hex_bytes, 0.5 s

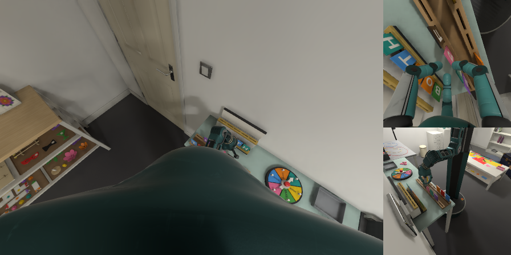R 213 795 270, 4 100 5, -99 3 16, 23, tips 0 -20 153, 17 10 152, -17 10 152. Base. Camera 1717, 0 89 47, 100 0 0

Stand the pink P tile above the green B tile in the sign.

80980688F800800800D86800800800800800800800800800800800800
